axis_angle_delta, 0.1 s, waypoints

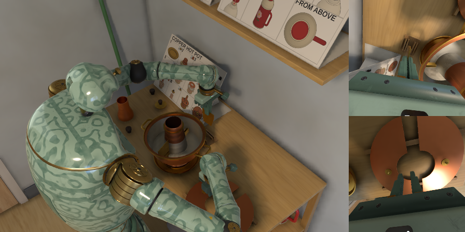R 375 -248 68, 2 0 -100, 5 -100 0, 19. L 585 41 175, 1 -1 -100, -99 -12 -1, 2. Base. Camera -120 -834 1309, 36 60 -72, 81 -58 -7

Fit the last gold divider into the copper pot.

right position: 0.0 -0.1 0.0; rotation: 0.38 -0.91 0.17 0.4
left position: -1.7 0.5 7.2; rotation: -0.02 0.08 1.00 9.0; gripper: 0.0
base: 0.0 0.0 0.0
